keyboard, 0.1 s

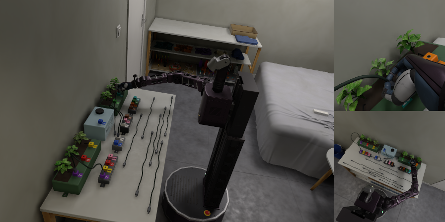R -252 956 1595, -65 29 -70, -67 23 71, 0, tips 14 28 91, 16 41 92, 6 38 52, -8 36 47, -18 35 42. Base. Camera 1075, 7 57 82, 99 -12 0

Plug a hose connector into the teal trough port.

> thumb -1 -5 3 index -2 7 4 middle 0 0 2 ring 0 -1 1 little 0 0 1
